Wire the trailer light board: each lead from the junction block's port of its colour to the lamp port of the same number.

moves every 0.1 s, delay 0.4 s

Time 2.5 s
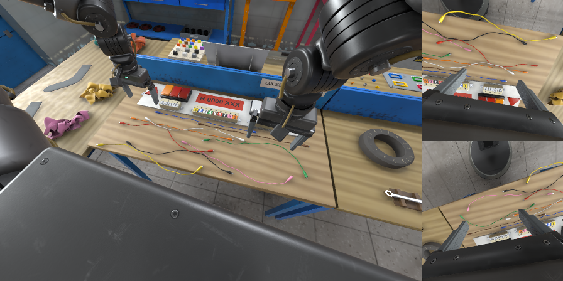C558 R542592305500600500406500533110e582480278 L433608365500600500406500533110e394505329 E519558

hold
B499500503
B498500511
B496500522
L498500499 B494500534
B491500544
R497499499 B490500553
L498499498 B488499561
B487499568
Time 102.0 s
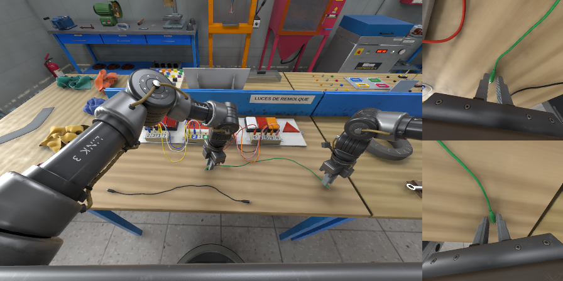C549 R623651321507598481594500534017e642549290 L499651342481598491544500410017e465549324 E500549

hold
hold
R500502500500500500483 L500502500500500500483
hold
hold
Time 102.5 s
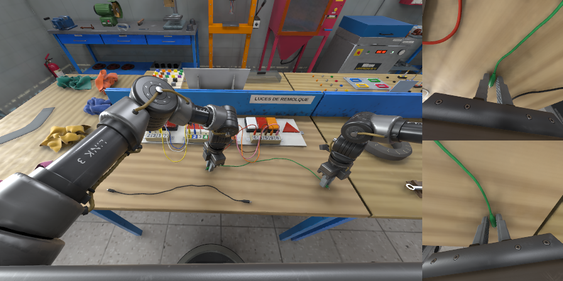C548 R623655321507598481594500534017e642551291 L499655342482598491544500410017e466553325 E500549

hold
hold
hold
R500495500 L499497501
R499485501 L499491502
R492469506507501501500 L500480503503499498500
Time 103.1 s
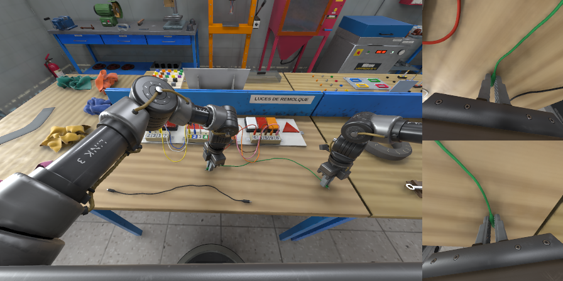C548 R623655321507598481594500534010e642551291 L499655342482598491544500410010e465553325 E500549

R484456511515503503500 L499471503507496496500
R476455516521504504500 L497467504514491491500
R469461521524504505500e513488475 L497467506521487485500
R463475527526504505500e508495484 L497470512525485482500
R459487531526504505500e504502493 L496474518526485481500
R457495532526504506500e499507503 L494480524526485482500
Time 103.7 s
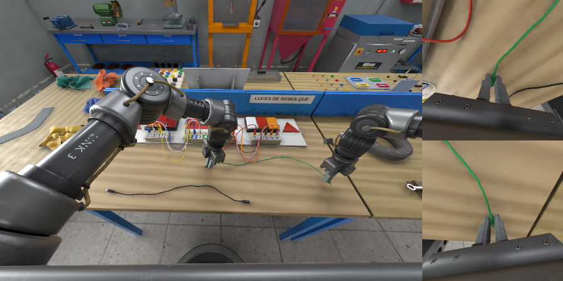C549 R620644323505599490595498532010e645546285 L498648342484599495546503411010e461547325 E500549

R457497532526504506500e496510509 L493486528526484482500
R456497533527504506500 L492491531526484482500
R456497532527504505500 L492496532526484482500
R455498533527504505500 L493498534527484482500
R457498532526504505500 L495498533526485483500
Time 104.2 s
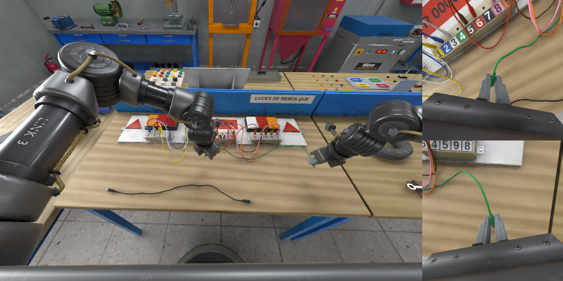C549 R602632337498594533597494523010e649544279 L497633350509593535569520431010e438538328 E500549

R466499526522503504500 L497499527522488486500
R476499520517502503500e497543498 L499500520517491490500e504519500
R480499517514502503500e497547493 L500500516514492491500e508515500
R482498517513502503500e493550494 L500500515513492492500e510514501
R484500521514502502500e487554496 L499501517513492492500
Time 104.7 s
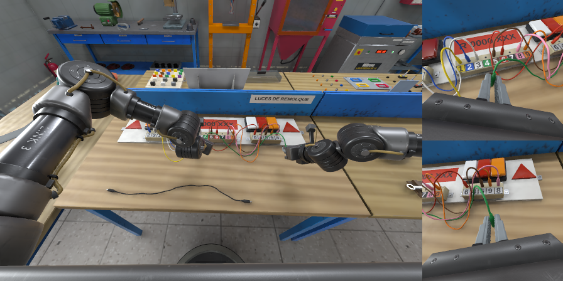C549 R580630353495570572599494513010e644555289 L493631366518564575591518462010e430548329 E500549

R488501525514502502500e480554500 L500502517513493492500
R491503528515503502500e475552503 L500502518513493491500
R492502529516503502500e471548504 L502502518512493491500
R494504534517503502500 L502503521509494494500
R496505538517503502500 L501504523505497497500
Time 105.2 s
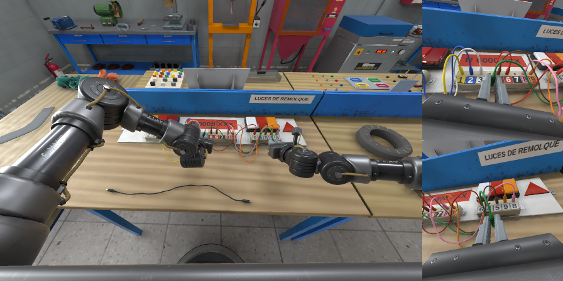C548 R569630363494549587600497508010e640577288 L493631375514539591598510481010e434557329 E500549

R498506536511502501500 L501505521502499499500
R499507529505501500500 L501506516
R500509519 L501507508
R499510511 L500508503
R499509505 L500506500
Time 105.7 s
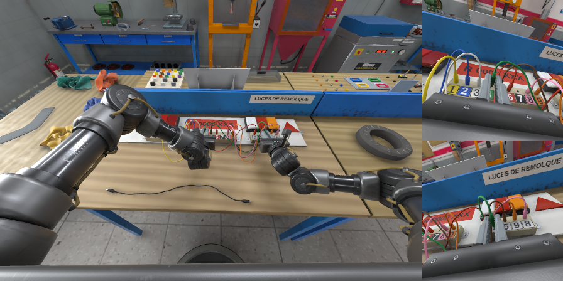C548 R565631379497525597600500503010e627597291 L493632385508521597600500492010e444560329 E500549

R499507502 L500505500
hold
hold
hold
R500504499 L499502499
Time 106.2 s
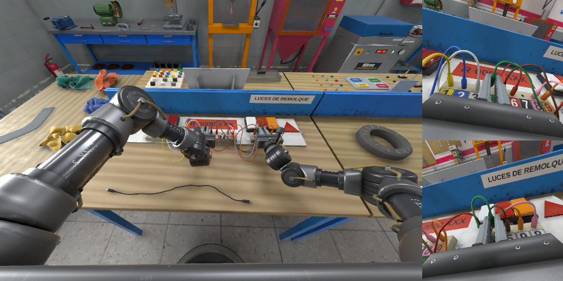C548 R565635388498521598600500502010e622600294 L494636390508521597600500492010e449561328 E500549

R500507500 L499505500
R499509500 L500508500
R499510500499500500500 L500510500499500500500
R500514500498500500500 L500513500498500500500
R500516500497499499500 L500516500497500500500
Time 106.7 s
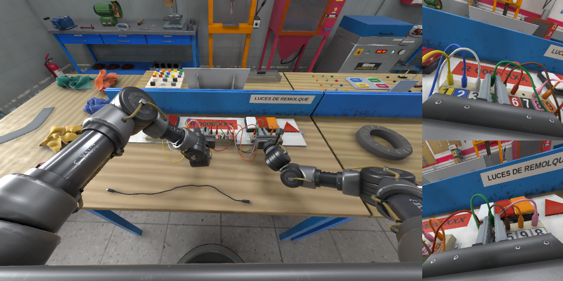C548 R565637388498521598600500502010e622600294 L494637390508521597600500492010e449561328 E500549

R500516501 L500515501
hold
hold
hold
R499518501495500499500 L500514501
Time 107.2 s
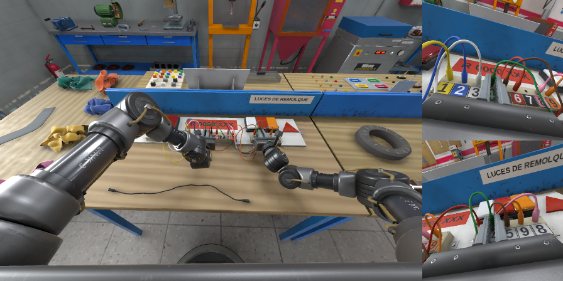C548 R565640389498520598600500502010e620603295 L494641391508521598600500492010e451564329 E500549

R499523501 L500518501495500501500
R499523501 L500519501
R499520501 L500518501495500500500
R499510501496499499500 L500510501496500500500
R500500500498499499500e505494501 L500503501497500500500
R500498500 L500502501498500500500
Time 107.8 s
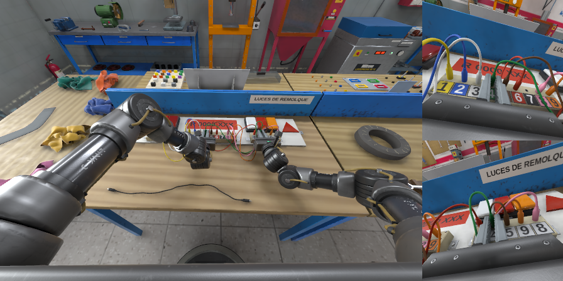C548 R565641390498520598600501502010e619603296 L494641392508519598600500492010e452565329 E500549

hold
hold
hold
R499507500499500499500
R499515500497500499500 L500504500
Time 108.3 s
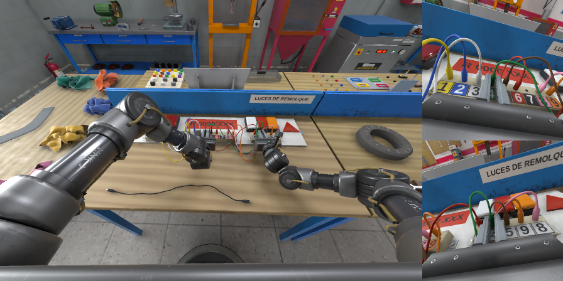C549 R565640388498521598600501502010e620602293 L494640389507520598600500492010e451565327 E500549

R499520501496500499500
R500524501495500499500 L500505501498500500500
hold
R500522501
R500513500496499498500 L501503501
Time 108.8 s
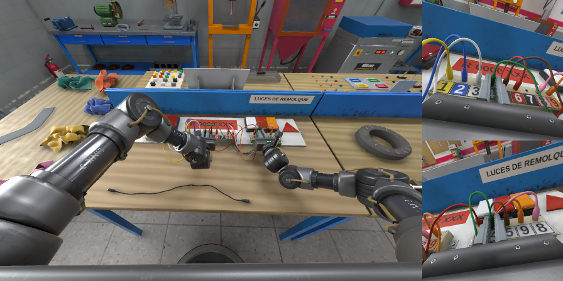C548 R565641389498520598600501502010e620602295 L494641391507520598600500492010e451565328 E500549

R500504500498499498500 L500502500499500501500
R500502500
hold
R499501500
hold
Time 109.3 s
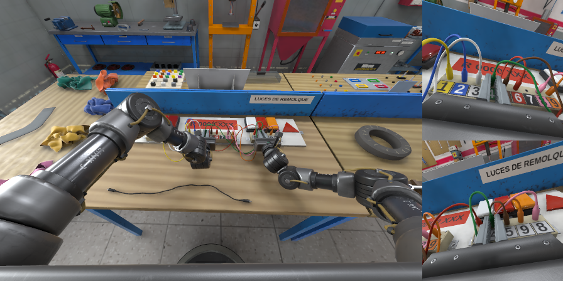C548 R565641389498520598600501502010e620603295 L494641390508521598600500492010e452565328 E500549

hold
R499502500500500499510 L500502500499500500510
R499502500500500499507 L500502500499500500507
hold
hold
L500500501
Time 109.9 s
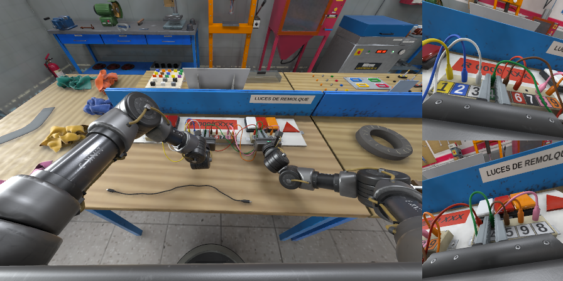C548 R565641388498521598600501502010e620602294 L494641390508521598600500492010e451565327 E500549

hold
R500503497 L500499497
R500502492 L499498490
R500500482497498498500 L497495478498503503500
R500496471494495495500 L495490463495508508500
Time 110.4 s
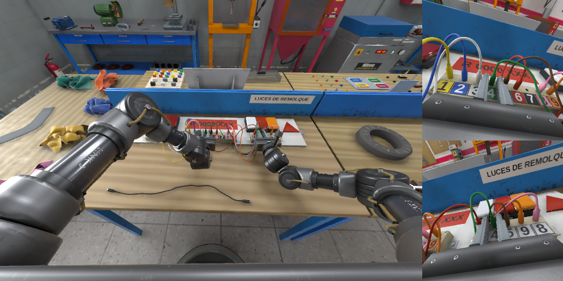C548 R565640388498520598600500502017e620602294 L494641390508521597600500492017e451565327 E500549

R499489464490491491500e530474490 L491481452492514514500
R496483461485487487500 L485473447489519519500
R495482464484486486500 L482474454489518519500
R495485472487489488500e524455499 L480484468491514515500e496446496
R496490480490491491500e514459505 L480493478492510512500e486461495
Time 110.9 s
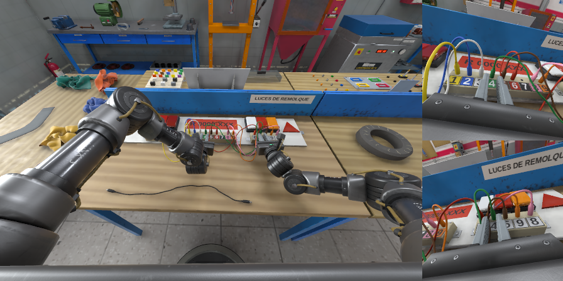C549 R565640379495526596600496507017e624601291 L492638378513527595599507485017e446561328 E500549

R496491485491493493500e509461508 L480495483493509510500e459478496
R496492484491493493500e506461509 L479495483494509509500e444490495
R492491479490491491500e500454516 L472496482493511511500e437493491
R489492472487489489500e491448524 L464498478491514515500e430492484
R488493466485487487500e480445532 L457499476489517517500e422493477
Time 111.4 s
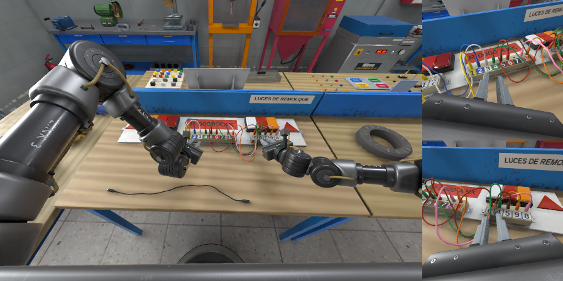C548 R562632365484548586594481528017e637581289 L483629360526547585587528458017e437537328 E500549

R487497462482486484500e467444539 L449501473488520519500e419493467
R484500459480484482500e454445543 L443502471487521521500e422494461
R482502457479483481500e445448543 L439504469486522523500e429498457
R483503456479484481500 L439505470485522523500e443502459
R483505456479484481500 L439506470485522524500e451506461
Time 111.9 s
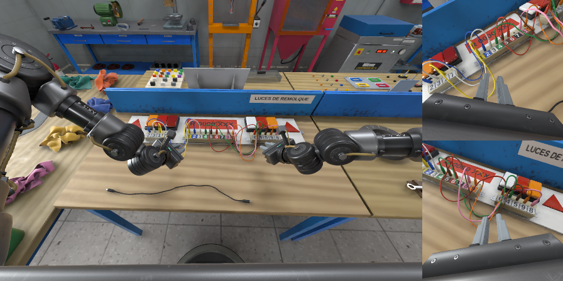C548 R558628352479567571583473549017e636558298 L466628350530565570566538436017e404533322 E500549

R483507457480483481500 L439506470485522524500e461511466
R482509456480483481500e432476524 L439509470485521524500e471516475
R481510456479483481500e430483521 L439511470486521524500e482512482
R481513456479483481500e429493518 L438513470486522524500e489511488
R481516458480483482500 L439514471486522524500e493507493
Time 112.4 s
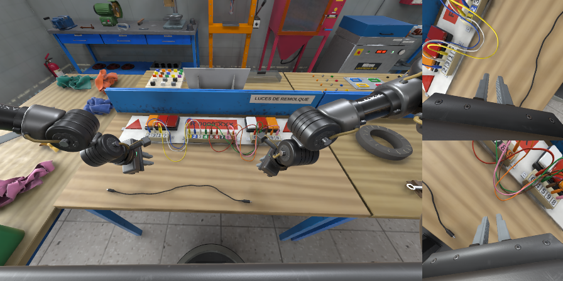C548 R549630330488592538555474579017e611536317 L436630335521589540520537409017e371533302 E500549

R484519463483486485500 L445516473487519522500
R487520470486489489500 L453518477489516519500
R493518482492494494500 L470518487493510512500
R497514493 L486517494497504506500
R500508499
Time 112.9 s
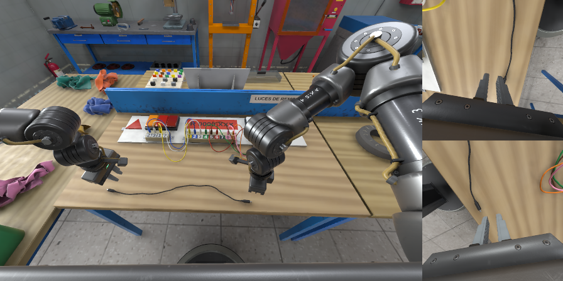C548 R540636309513599505522492597017e578530327 L406636320494599515473512404017e361539292 E500549

R501503500500500500500 L500504500
hold
hold
R499500500
R499502500 L500501500500499500500
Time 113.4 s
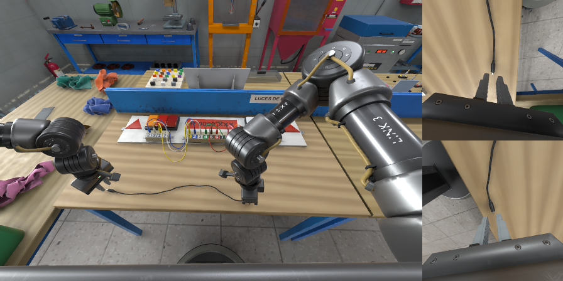C549 R537643302520598497515500599017e565538329 L396643314481598508461500408017e360543292 E500549

R498505500500499500500 L501505500500496500500
R497509501 L502509499500492500500
R495512502500498500500 L503512499500487500500
R495516502 L502515500500487500500
R497518501 L502518500
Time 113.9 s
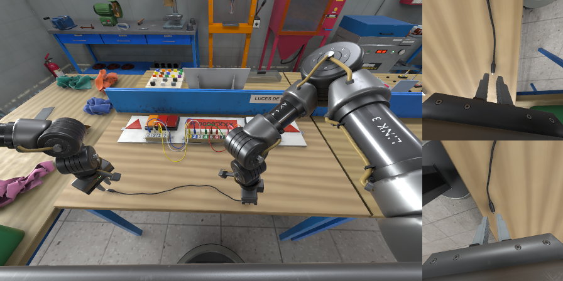C548 R537643303521598497515500599017e564538329 L396643315481598508462500407017e361544293 E500549

R499517500 L501517500
R499514500 L501514499500500500500
R499510500 L500509500
R500507499 L500506500
L500503500
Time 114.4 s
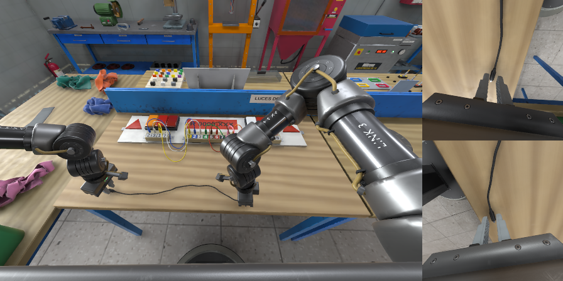C549 R535651303521598497513500599017e562545329 L397651314480598505477500403017e363548296 E500549

hold
hold
R501502500500500500483 L500502500500500500483
hold
hold
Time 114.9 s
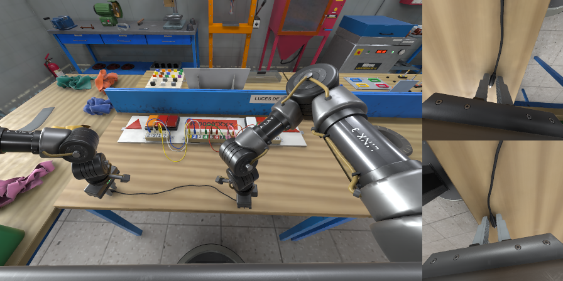C548 R535654303521598497513500599017e561549330 L397654315480598505478500403017e364551297 E500549

hold
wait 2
R500495501 L501494501
R500486502 L502485502501499499500e499486498
R498471508504503504500 L506471507504495494500
R496461513508507508500e517461496 L510461512508489489500
